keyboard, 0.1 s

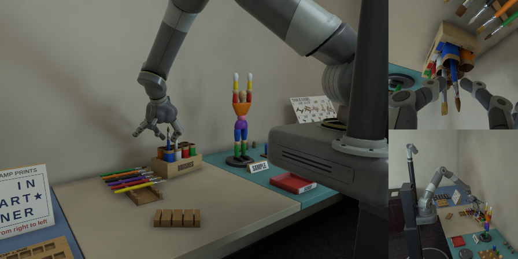R -103 240 1048, 10 83 54, -94 -10 33, 23, tips 0 -24 176, 30 124 157, 0 22 179, -30 123 158. Base. Camera 403, 0 20 98, 100 0 0

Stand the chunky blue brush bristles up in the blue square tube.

> d1 r14
